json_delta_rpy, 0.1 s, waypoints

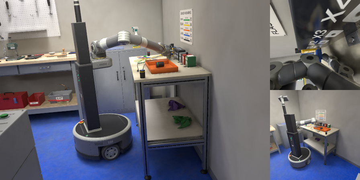R 772 -98 918, 75 59 -31, -27 -16 -95, 7, tips 0 -1 165, 30 -52 60, 0 29 181, -30 -53 59. Base. Camera -406 -2128 1274, 34 89 -30, 93 -37 -8

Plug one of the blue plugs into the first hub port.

{"arm": {"position": {"x": 3.7, "y": -1.5, "z": 0.0}, "rotation": {"roll": -1.6, "pitch": 0.1, "yaw": 0.0}, "grip": 0.00, "thumb": {"thumb_x": 0.0, "thumb_y": 8.8, "thumb_z": -6.1}, "index": {"index_x": 0.0, "index_y": 0.8, "index_z": -2.3}, "middle": {"middle_x": 0.0, "middle_y": -21.5, "middle_z": -6.4}, "ring": {"ring_x": 0.0, "ring_y": 0.8, "ring_z": -2.3}}, "base": {"forward": 0.1, "left": 0.0, "turn_left": 0.0}}
